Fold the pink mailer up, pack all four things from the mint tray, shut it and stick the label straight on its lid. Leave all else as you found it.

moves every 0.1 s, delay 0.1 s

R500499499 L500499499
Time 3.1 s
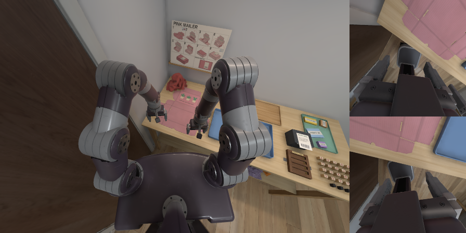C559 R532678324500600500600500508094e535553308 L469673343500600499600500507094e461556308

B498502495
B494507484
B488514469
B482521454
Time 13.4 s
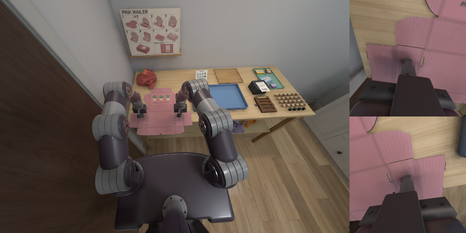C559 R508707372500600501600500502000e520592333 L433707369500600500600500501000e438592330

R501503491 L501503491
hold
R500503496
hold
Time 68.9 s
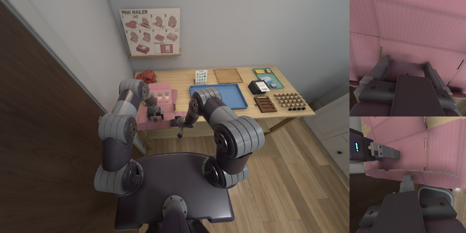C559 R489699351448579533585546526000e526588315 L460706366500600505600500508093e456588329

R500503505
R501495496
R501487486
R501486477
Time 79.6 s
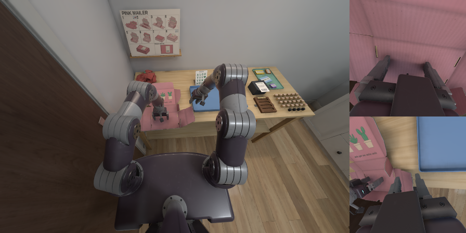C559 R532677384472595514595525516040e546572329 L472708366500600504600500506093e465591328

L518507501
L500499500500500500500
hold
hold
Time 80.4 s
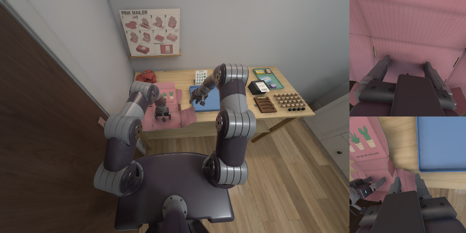C559 R532677384472595514595526516040e546571328 L474707365499600504600500506094e465590327

L487495498501497500500
L486501497501497500500
L491505497
L496507498
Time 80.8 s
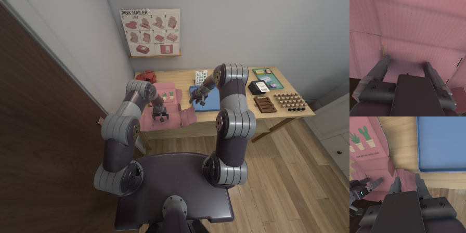C559 R532677384472595514595526516040e546571328 L469706365499600505599500510094e462589327

L499505499
hold
L503502500
L507502500
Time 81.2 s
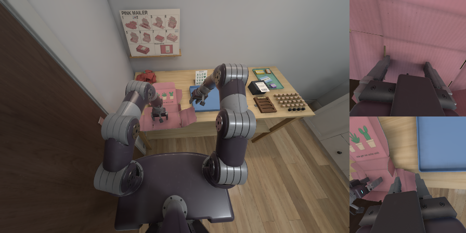C559 R532677384472595514595526516040e546571329 L468708365499600505599500510093e463590327

L512502500
L514502500
L515502501
L516502500
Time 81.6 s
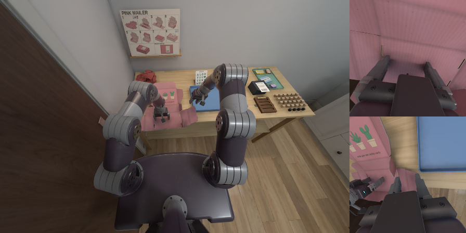C559 R532677384472595514595525516040e546571329 L473708365499600505599500510094e466591327

L516502500500501500500
L516502501
L515502501
L515502500
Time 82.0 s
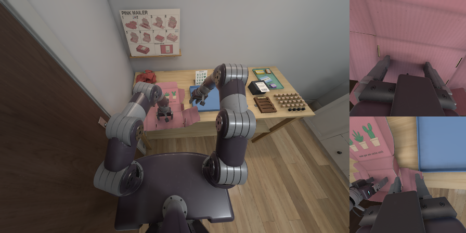C559 R532677384472595514595525516040e546571329 L480708366499600505600500509093e470592327

L515502500
L516502501501501500500
L515502501
L514502500
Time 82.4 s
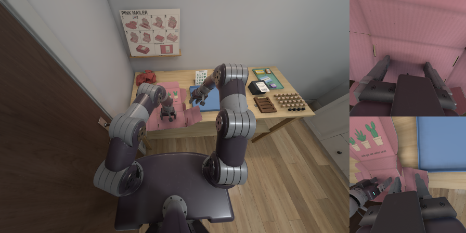C559 R532677384472595514595526516040e546571329 L486708367499600505600500508093e474593326

L512502500
L509502500
L506502500
L502502500
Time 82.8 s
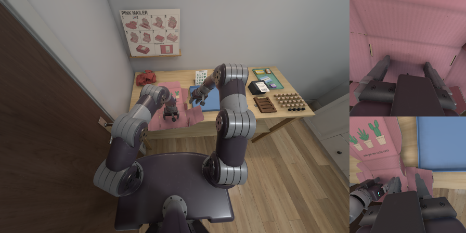C559 R532677384472595514595526515040e546571329 L490708367499600506600500508094e476594325

hold
hold
L494497499
L487492498500498500500
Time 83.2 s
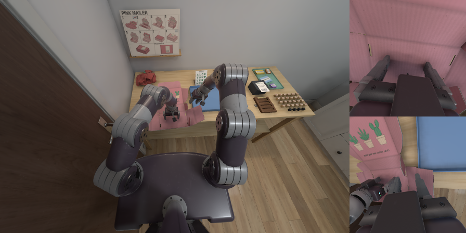C559 R532677384472595514595526516040e546572329 L490708367499600506600500508094e476593325

L480493498500496500500
L477498497500496500500
L484505497
L494509498500499500500
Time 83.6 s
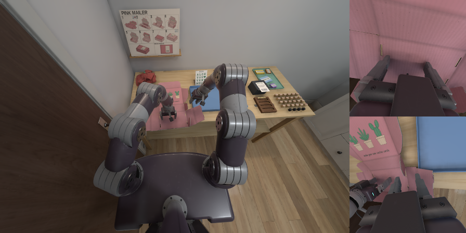C559 R532677384472595514595526516040e546571328 L482706366499600505599500513094e471591326

L499506499
L500504500
L504504500501501500500
L509504501501502500500
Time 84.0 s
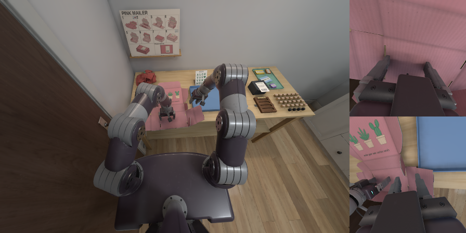C559 R532677384472595514595526516040e546572329 L482708366499600505599500513094e471592327

L512504501500502500500
L513504500500503500500
L513504500501503500500
L513504500501503500500
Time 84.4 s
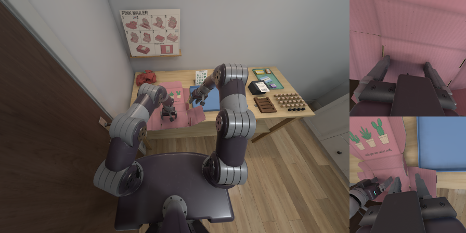C559 R532677384472595514595525515040e546572329 L487708367499600505600500509093e474593326

L508505499
L503506499
hold
hold
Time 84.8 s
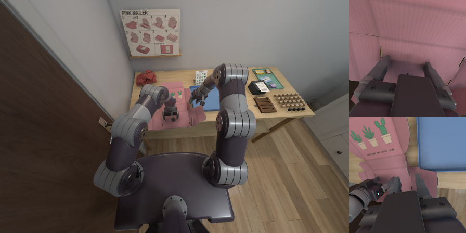C559 R532677384472595514595525516040e546572329 L489708367499600505600500508093e475594326

R493514505495500492508
R486527509491501483511
R485533511491501481500 L501506499
R487533509493500483489
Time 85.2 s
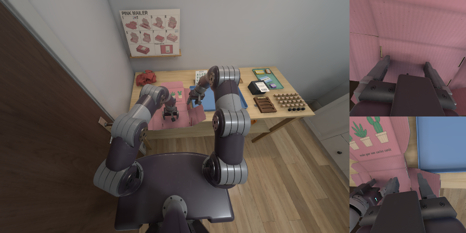C559 R528685387487599506598512513051e537581335 L489708367499600505600500508093e475594326

R492533505496500490500
R496530501499500496500
R499518499500500499500
R500506500
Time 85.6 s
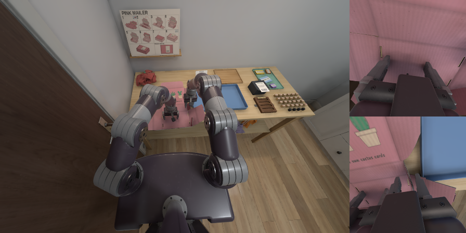C559 R525698389500600500599500513040e533593339 L489708367499600505600500508093e476594326

R500500500
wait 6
R501500499
hold
hold
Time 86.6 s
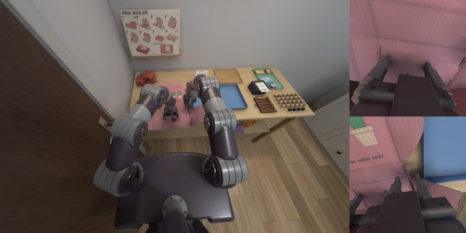C559 R525698389500600500599500513040e533593339 L489708367499600505600500508093e475594326

hold
R498499499500500500497
R496499499
R497499499500500500497
hold
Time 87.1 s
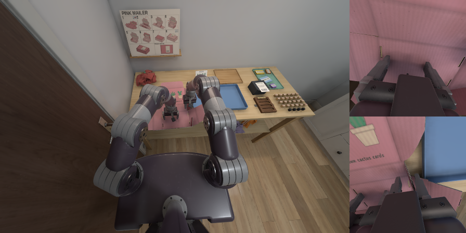C559 R524698388500600500599500513034e532593339 L489708367499600505600500508093e475594326

R500500499500500500497
hold
R500500500500500500497
hold
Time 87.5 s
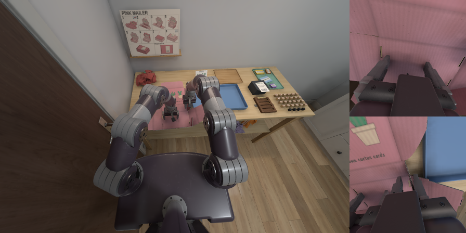C559 R524698388500600500599500513028e532593339 L489708367499600505600500508093e475594326

R500499500500500500497
hold
R500499499500500500497
hold
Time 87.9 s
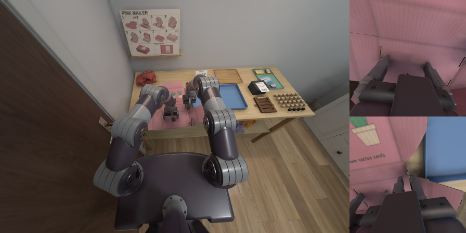C559 R524698388500600500599500513022e532593339 L489708367499600505600500508093e475594326

R501500500500500500497
hold
R500500500500500500497
hold
